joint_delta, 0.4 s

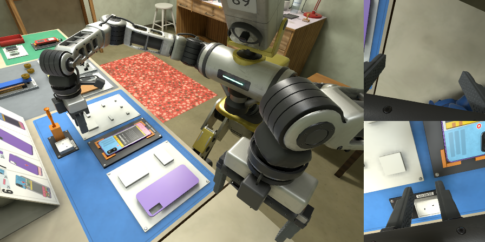R joints 112 45 -106 81 -75 92 -139, 509 -270 63, 0 1 -100, 12 99 0, 33. L joints 133 44 -114 88 -60 99 -141, 450 250 177, 0 0 -100, 0 100 0, 110. Torso joints 231. Base. Camera 661 275 523, -56 -49 -66, -68 73 4

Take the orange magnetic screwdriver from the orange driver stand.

R500501508376490539380503 B500500500
